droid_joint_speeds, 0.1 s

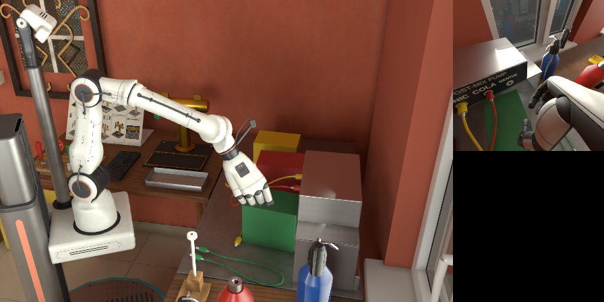R joints 27 5 107 -18 44 56, 617 -248 212, 38 34 -86, 20 -94 -28, 16, tips 24 40 154, 24 94 156, 9 62 105, -14 57 94, -30 55 84. Torso joints 409. Base. Camera 179 -1450 1072, 23 85 -48, 96 -27 -2

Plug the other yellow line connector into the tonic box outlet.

[0.28, -0.13, 0.32, 0.83, -0.36, -1.15, 0.88, 0.000, 0.000, 0.000, 0.000, 0.000, 0.000, 0.000, 0.000, 0.000, 0.000, 0.000, 0.000, 0.000, 0.000, 0.000, 0.000, 0.000, 0.000, 0.00]
